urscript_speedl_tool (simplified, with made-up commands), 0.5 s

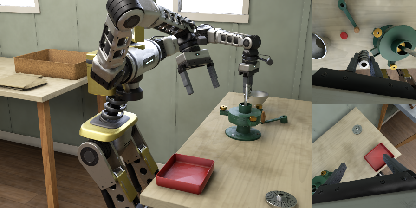R 156 334 1156, 32 86 -39, -78 0 -63, 110. L 409 461 1569, 0 100 0, -61 -1 -79, 32. Base. Camera 1425, 0 32 95, 100 0 0

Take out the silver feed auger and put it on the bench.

right: speedl(in_tool([0.000, 0.000, 0.000, 0.00, 0.00, 0.00]), a=5)
right: rq_move(0)
left: speedl(in_tool([-0.031, -0.077, 0.187, 0.00, 0.01, -0.22]), a=5)
left: rq_move(212)
set_base([0.000, 0.000, 0.000])
